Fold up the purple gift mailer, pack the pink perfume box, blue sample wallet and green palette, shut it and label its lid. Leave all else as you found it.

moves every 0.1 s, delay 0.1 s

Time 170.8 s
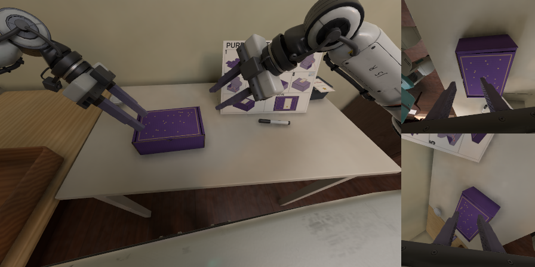C552 R513564335444577531532555423046e614546293 L457576322554584496486513598060e381525260

Re484528505
Re481529505
Re478529505
R508502503501501500490e487525498
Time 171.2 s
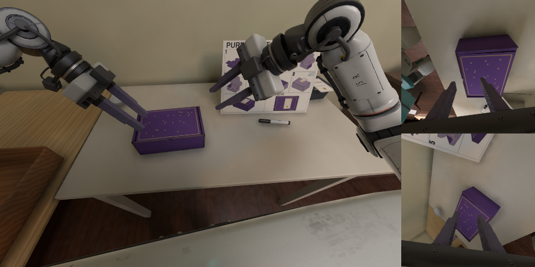C552 R513564335443576531532555423046e607558295 L457575322554584496486513598060e381525260

R530506510504503500500e514516480
R548509515507505499500
R554509517509506499500
R553509517509506499500
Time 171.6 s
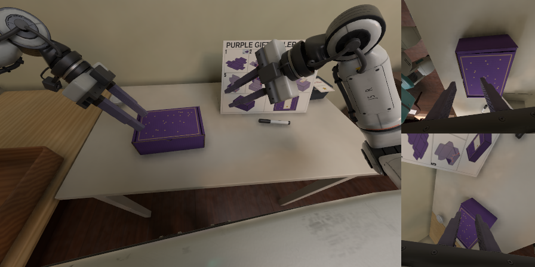C552 R527567340445574539528561426036e611565287 L457575322554584496486513598060e381525260

R552510516508506499500e534495453
R553510516508507499500e526497454
R553510517508507499500e518503457
R553510517508506499500e510509461
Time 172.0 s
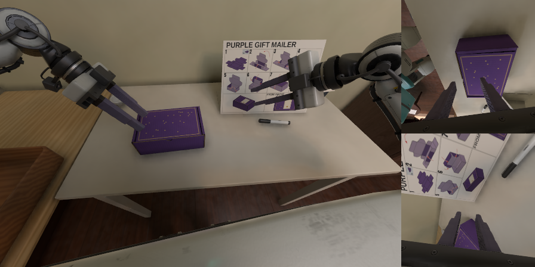C552 R548570347450569552523569431036e627564266 L457575322554584496486514598060e381525260

R554510518508506500500e501518466
R554510517508507500500
R555510517508507499500
R555510517508507499500
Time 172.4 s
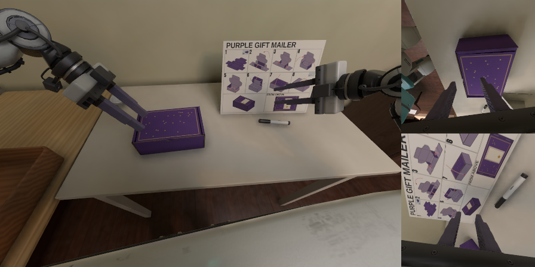C552 R574575355456560566516578440036e628571251 L457576322554584496486514598060e381526260

R554510517508507499500
R554511516508507499500
R554510516508507499500
R554509516508507499500
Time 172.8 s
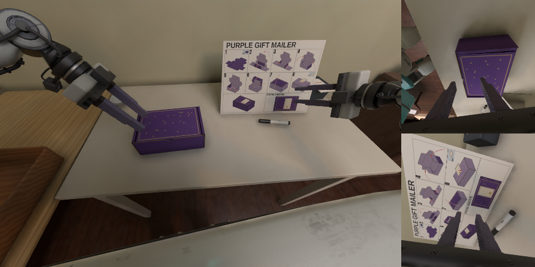C552 R599579362463552577512585449036e624578244 L457576322554584496486514598060e381526260

R553509516508507499500
R553509516509507500500e492510505
R554508516509506500500e493508509
R554509516508506499500e495504513
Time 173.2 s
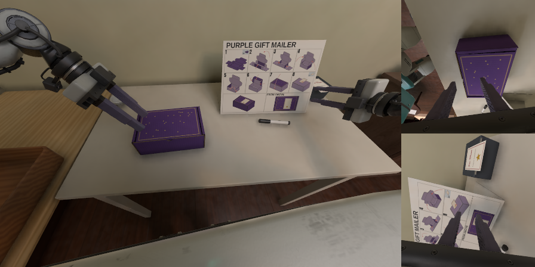C552 R623583369471541586508591459036e621582244 L457576322554584496486513598060e381525260

R554508516508507499500
R554508516508507499500
R554508516508507499500
R545507513507506499500
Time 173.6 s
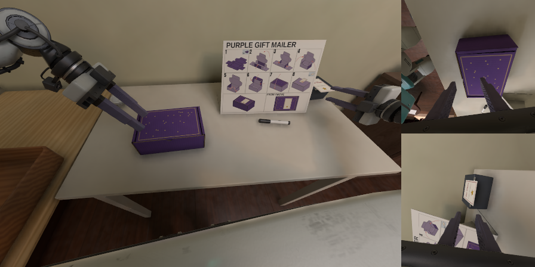C552 R647586376479530593505595470036e620583251 L457576322554584496486513598060e381525260

R524504507
hold
hold
R499500501500501500500
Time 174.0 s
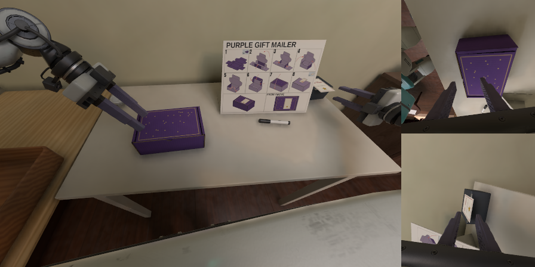C552 R656588379483526595505597475036e620581258 L457576322554584496486513598060e381525260

hold
R500500500
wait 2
R501499500
hold
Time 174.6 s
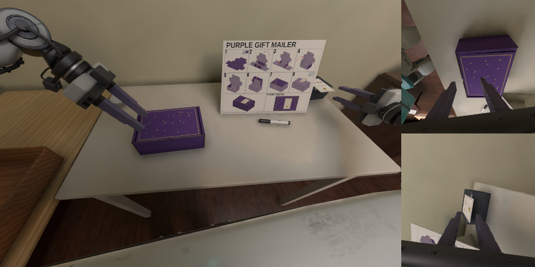C552 R656588379484526595505597475036e619581257 L457576322554584496486514598060e381525260

hold
R500500500
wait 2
R500503510
R499506523500501500500
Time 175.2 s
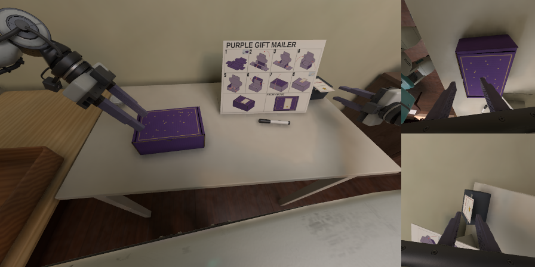C552 R656588380484526595504597475036e620581257 L457576322554584496486514598060e381525260

R498506528
R497506524
R497504517
R498503511
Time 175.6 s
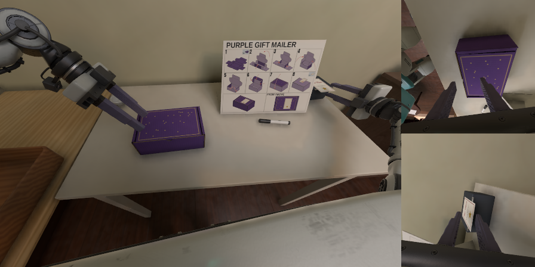C552 R655590390484526595504597475036e618577267 L457576322554584496486514598060e381525260

R500502505
hold
R500500500
R500500500500500500464
hold
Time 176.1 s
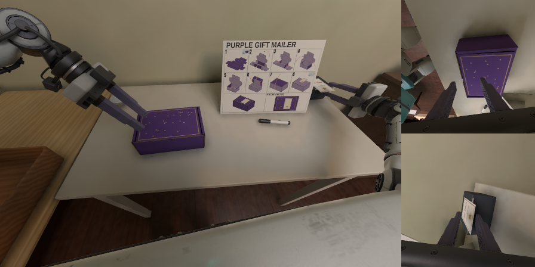C552 R655591392485526595504597475036e617576270 L457576322554584496486514598060e381525260

hold
hold
hold
hold
R500499500
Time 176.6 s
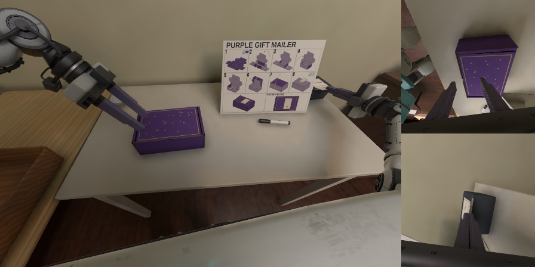C552 R655591392485526595504597475000e617576270 L457576322554584496486514598060e381525260

R500496501
R500491501
R499484503
R499479504e502495503
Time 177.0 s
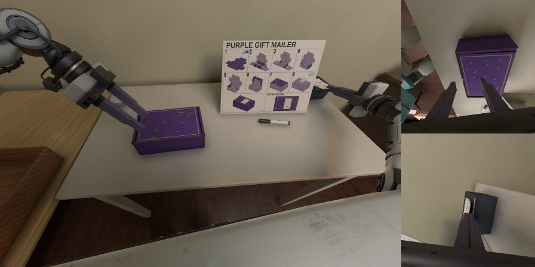C552 R655589393485526595504597475000e618575270 L457576322554584496486514598060e381525260

R499473505
R499469506
R499468505
R499469503
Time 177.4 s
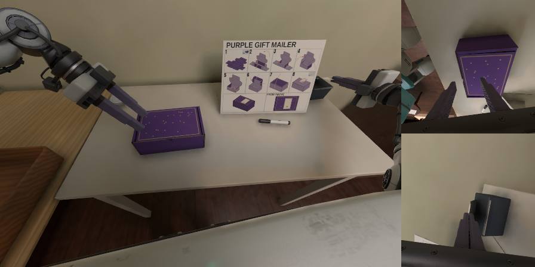C552 R654578395485526595504597475000e619572271 L457576322554584496486514598060e381525260

R500480501
R500492501
hold
hold
